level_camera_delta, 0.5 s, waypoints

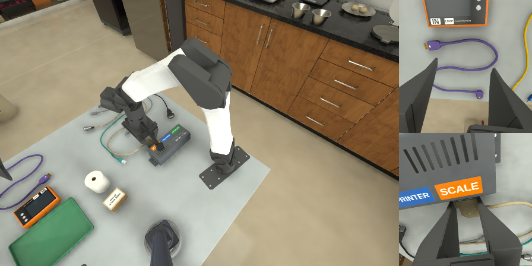R -182 606 373, -7 99 8, -67 1 -74, 30. L -579 521 176, 6 100 1, -78 5 -63, 75. Camera 634, 0 82 57, 100 0 0

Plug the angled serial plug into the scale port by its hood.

R501499498500500501490 L500500500
